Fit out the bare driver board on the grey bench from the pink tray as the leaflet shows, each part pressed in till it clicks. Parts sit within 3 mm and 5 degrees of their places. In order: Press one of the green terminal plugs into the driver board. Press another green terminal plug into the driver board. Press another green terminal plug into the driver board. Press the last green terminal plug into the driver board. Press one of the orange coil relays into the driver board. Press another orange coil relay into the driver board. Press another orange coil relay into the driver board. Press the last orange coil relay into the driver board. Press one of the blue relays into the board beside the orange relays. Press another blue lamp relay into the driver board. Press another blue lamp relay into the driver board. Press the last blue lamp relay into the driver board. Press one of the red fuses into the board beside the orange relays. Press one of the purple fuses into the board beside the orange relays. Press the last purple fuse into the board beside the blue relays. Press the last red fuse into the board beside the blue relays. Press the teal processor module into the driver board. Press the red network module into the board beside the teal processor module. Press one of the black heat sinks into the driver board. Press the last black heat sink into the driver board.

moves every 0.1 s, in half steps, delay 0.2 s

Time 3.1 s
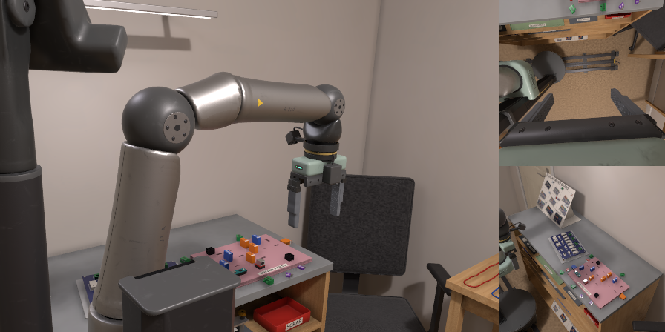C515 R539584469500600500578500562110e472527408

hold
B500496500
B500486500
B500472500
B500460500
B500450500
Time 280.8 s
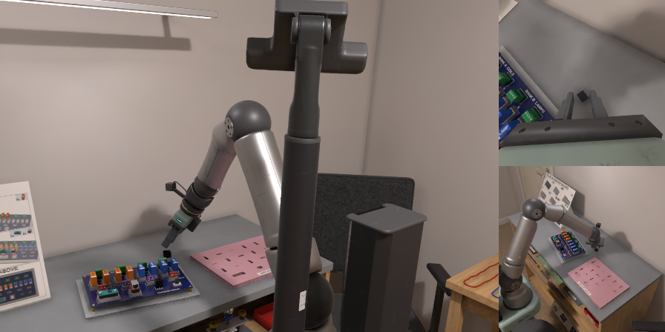C515 R447646568456588515535501594031e498540490

R499500502479566474495e417538467
R500502503480566480500
R500502500484566485500
R502500501489568492500
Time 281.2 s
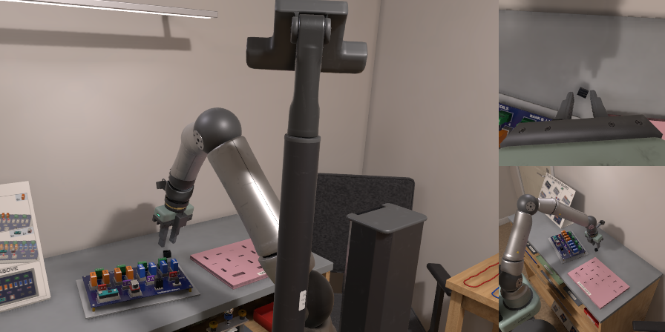C515 R447646568484597517576501565026e482547483

R500500500497566498500
R500500500507566500500e463522467
R500502500517566500500
R498502499526566499500
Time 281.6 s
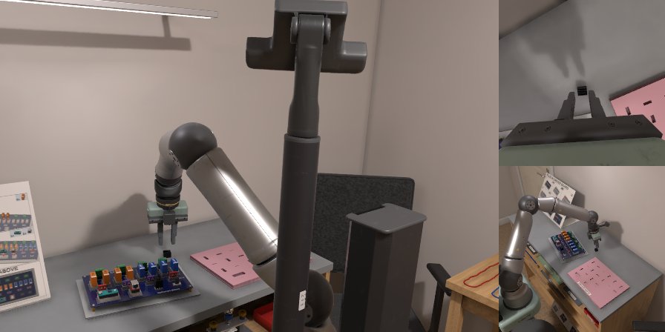C515 R447646569497599516598500518026e472553478

R500500500532566494500
R500500500536566489500e422582424
R500502500538566483500
R500500500536566479500
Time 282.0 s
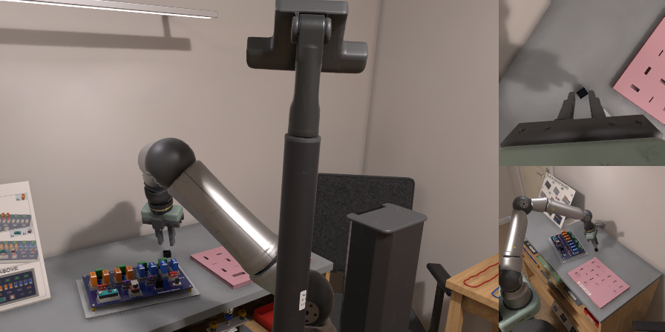C515 R447646568513593534595499468026e459565463

R500500500530566477500
R502502501524566475500
R502504501516562479500
R502506501508554486500
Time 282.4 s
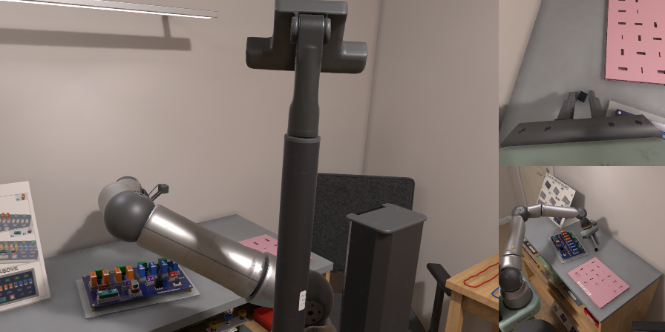C515 R447645568547579541566499425026e445591460

R502506501504542491500
R502510501501526496500
R500510500500512500500
R500508500
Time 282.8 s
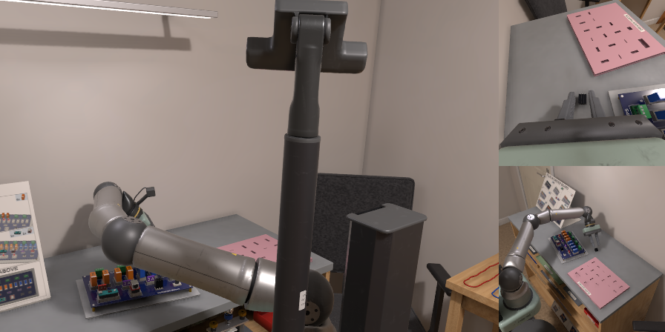C515 R447647568567570524535500406026e444601472

R500506500
hold
hold
hold
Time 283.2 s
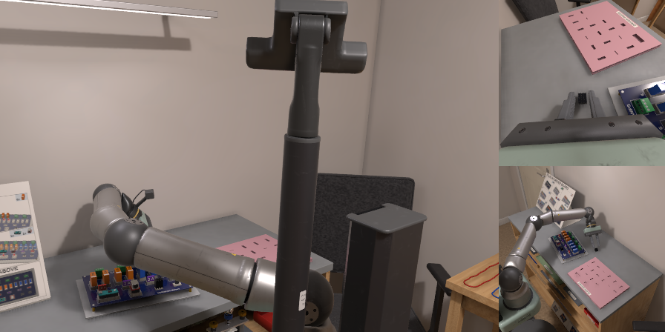C515 R447648568567571522532500405026e443602473

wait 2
R503508500
R503518500
R502522501
R502520501
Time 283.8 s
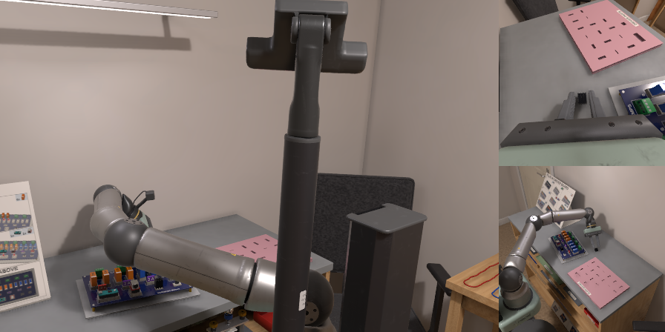C515 R447650568567571522532500405026e443603472

R502516501
R500512500
hold
R498502499
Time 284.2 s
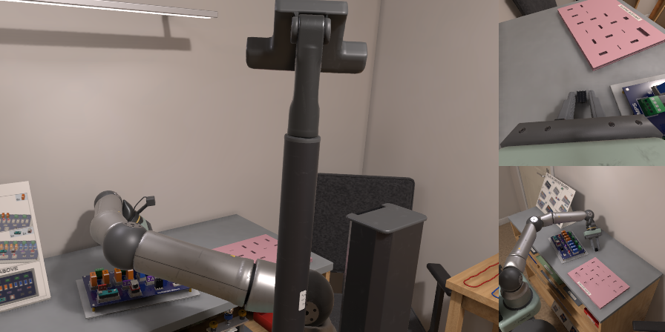C515 R448654569567571522532500405026e443604472

R498502499500500500475
Re498508499
R500500500
hold
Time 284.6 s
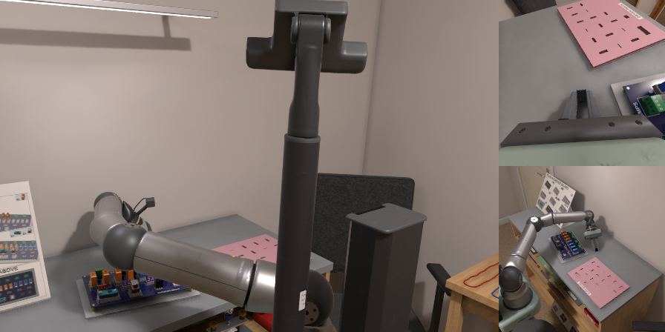C515 R447654568567571522532500405017e443605472

hold
hold
R500488500
R501472498499498502500
R503452492497492508500
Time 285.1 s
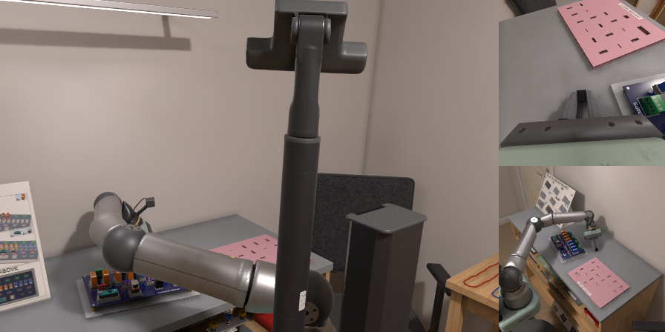C515 R447653568567571522532500405018e443605472

R505436484495484514500
R509422469489472524500
R511416458483462532500e543374430
R513414452476456535500e564364438
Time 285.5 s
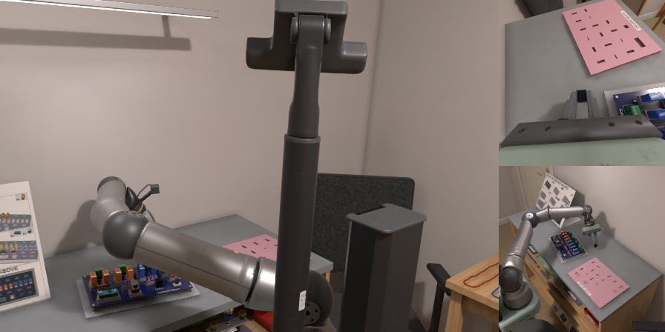C515 R448640565555579527544499410018e446589464

R515420451473454532500e583362457
R516430449470454533500e595370477
R516444449467454530500e598388496
R515466451464452525500e592410514
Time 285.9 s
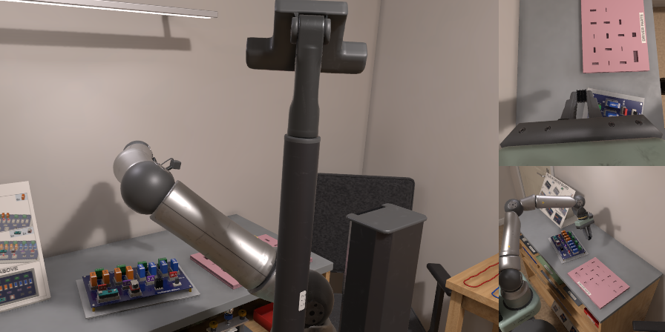C515 R452622554523595523573500431018e464559453

R513484450460452523500
R513494450458454519500
R516496449458454516500
R516498449456454512500
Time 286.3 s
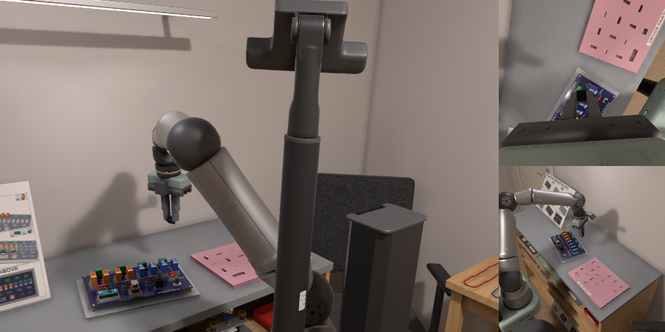C515 R455617542501600498593499463018e482542459

R515500451456452509500
R513502450455452503500e491510541
R513506450456454499500e477520538
R513522450455454493500e465530536
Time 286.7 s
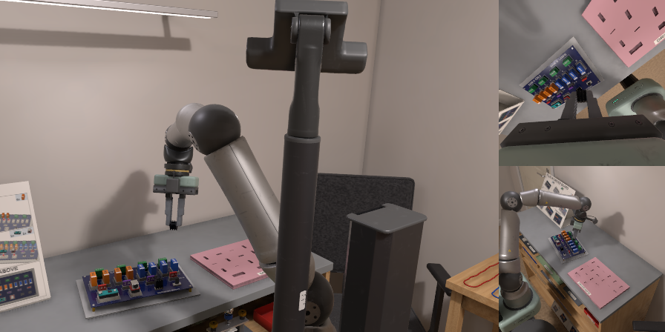C515 R458617531501594465600499500018e487540468

R516540452457454490500e456538535
R513564457463458489500e448544529
R509580464470466490500e446548525
R507580478480478493500e453544519
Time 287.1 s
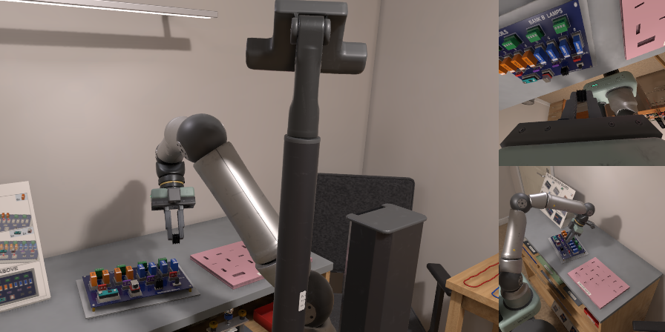C515 R461626520522578441594499534018e478548475

R506568489491490496500
R501544496497496498500
R498522499
R500508500
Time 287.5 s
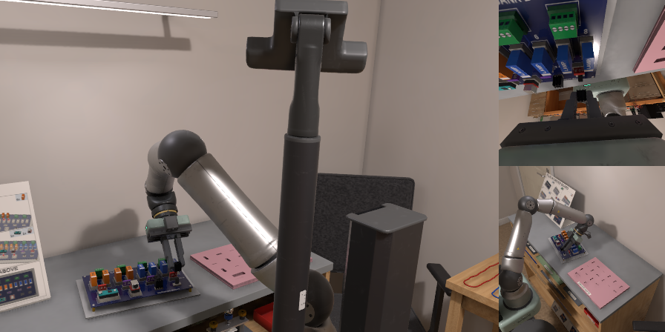C515 R462640517532570436589499545018e470556479

R500504500
R500502500
R500502500
hold
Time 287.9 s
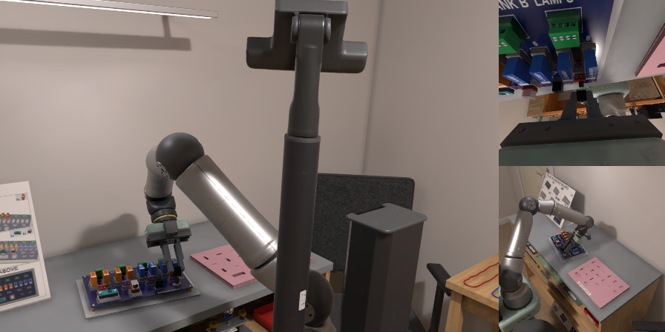C515 R462642517532570437589499545018e469557479

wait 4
R500504500502500501500
R500508503
R502508501
R500508500
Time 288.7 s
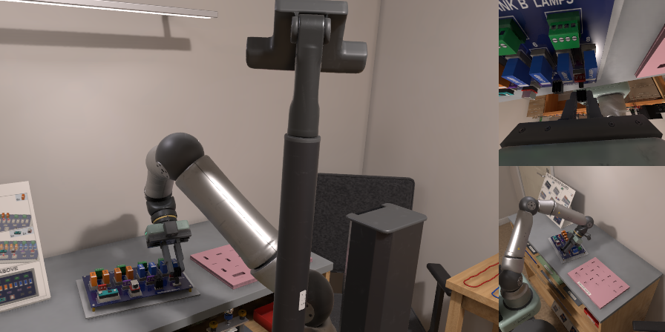C515 R462642517532571437589499545018e469557479

R500508500
R501506498
R501506498
R501506498
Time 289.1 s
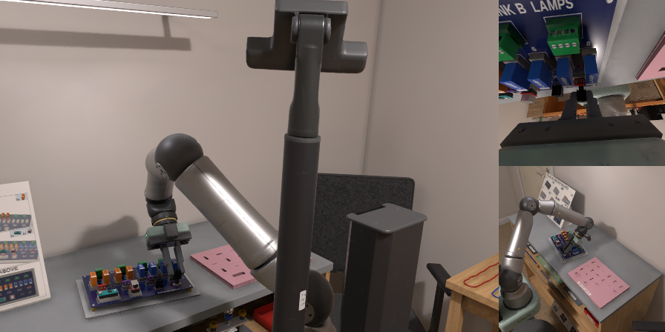C515 R462644517532571437589499545018e469557479

R502504497500500500500
hold
hold
R502506497
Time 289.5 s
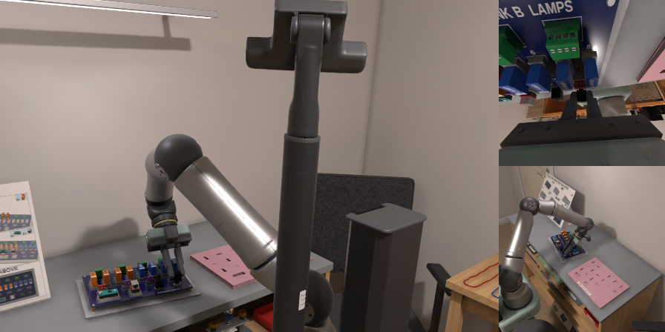C515 R463645517532572438589499545018e469557479

R502512497
R502516497
R501516496
R501516496
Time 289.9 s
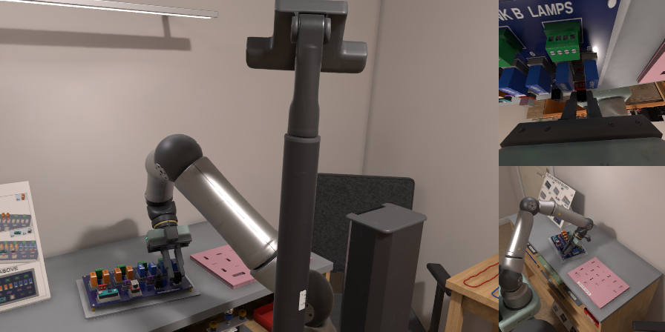C515 R463646517532571438590499545018e468558480

R504518495
R504520495
R504518495
hold
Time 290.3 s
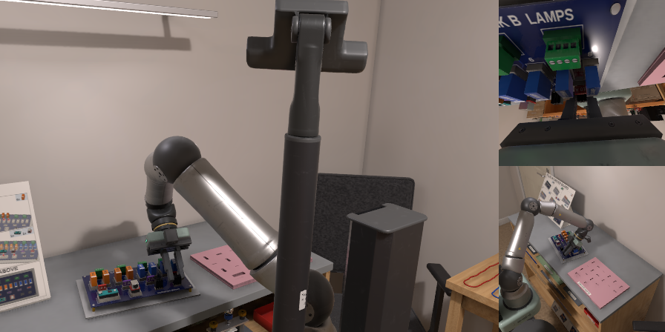C515 R462647517532571437590500544018e467559481

hold
R502510497
R500502500
R500498500
R499496502
R499494502
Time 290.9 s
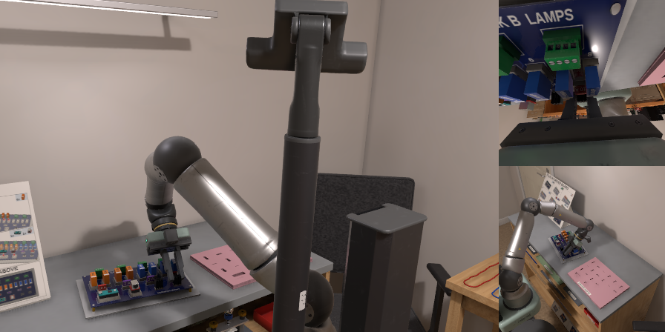C515 R462647517532571437590500544018e468559480

hold
hold
R499494502500500500513
hold
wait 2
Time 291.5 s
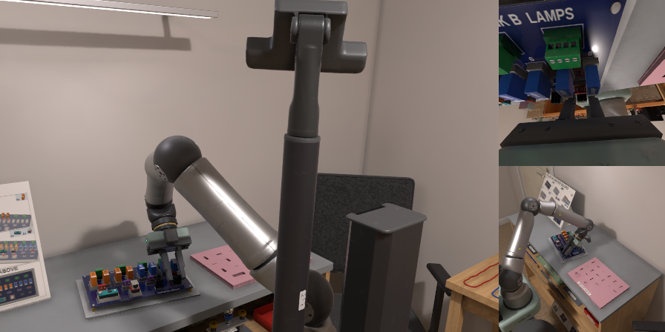C515 R462647517532571437590500545031e468558480

R502496501
R502484501
R500464500e510488487
R498446499
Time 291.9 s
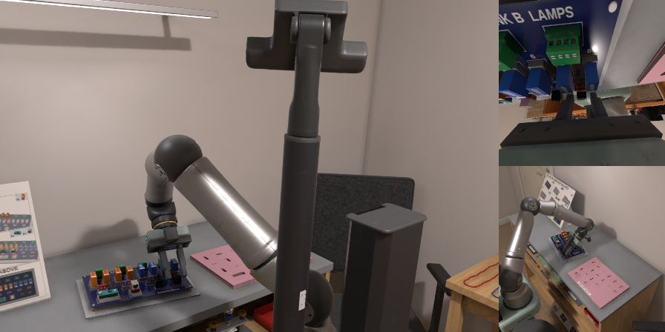C515 R462645517532571437589500545031e469557480

R500434500506500502529
R502424501515500506500
R501424498526500512500
R500430500536500519500
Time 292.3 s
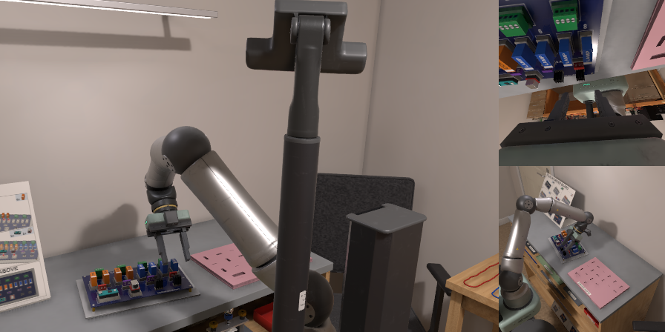C515 R462630517530575441590499545060e476549475

R500442500536500519500e579440445
R500458500529500515500
R497476500520500507500
R500490500508500503500
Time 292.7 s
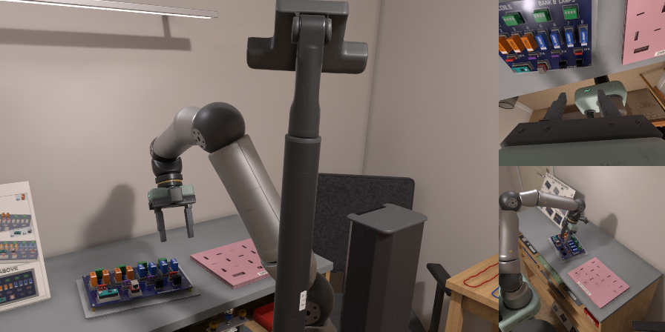C515 R462618517519591463590500544060e493536464

hold
hold
hold
hold
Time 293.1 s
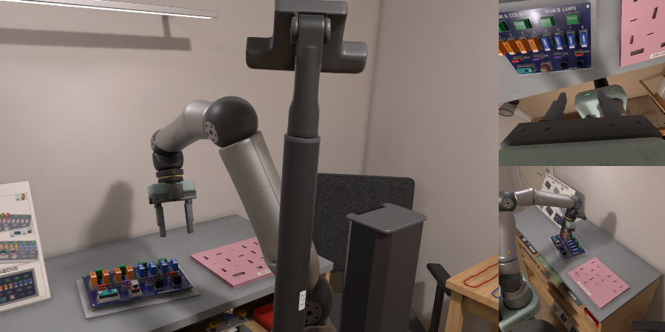C515 R462616517517592466590499544060e495535463

hold
hold
hold
hold
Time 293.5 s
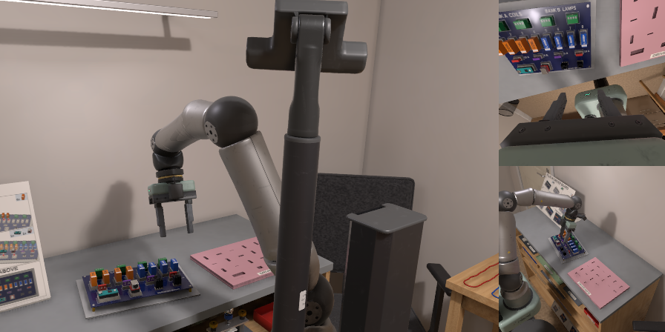C515 R462616517518592466590499544060e495535463

hold
hold
hold
hold
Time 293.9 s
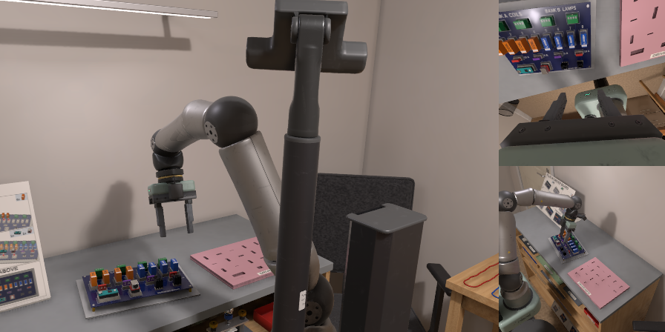C515 R462616517518592466590499544060e495535463

done
